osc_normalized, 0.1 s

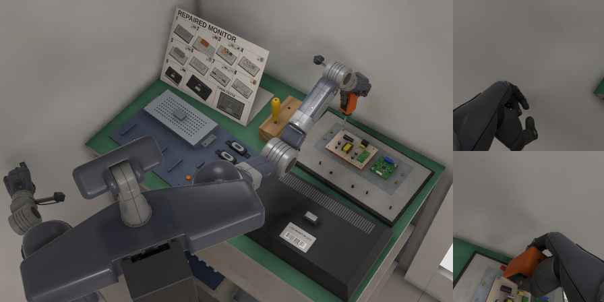R 386 -791 214, 2 0 -100, 31 -95 1, 36, tips 15 20 124, 23 71 126, 5 71 125, -11 43 56, -22 42 51. L 500 269 210, 57 0 -82, -82 0 -57, 6, tips 17 -32 107, 18 -62 108, 6 -43 74, -10 -40 66, -21 -39 59. Base. Camera -641 1 1643, 56 -19 -81, -38 -93 -5

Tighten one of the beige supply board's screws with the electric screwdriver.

[0.000, 0.001, -0.018, 0.000, 0.000, 0.000, 0.57, 0.000, 0.000, 0.000, 0.000, 0.000, 0.000, 0.000, 0.000, 0.000, 0.000, 0.000, 0.000, 0.000, 0.000, 0.000, 0.000, 0.000, 0.000, 0.000, 0.000, 0.000, 0.88, 0.000, 0.000, 0.000, 0.000, 0.000, 0.000, 0.000, 0.000, 0.000, 0.000, 0.000, 0.000, 0.000, 0.000, 0.000, 0.000, 0.000, 0.000]
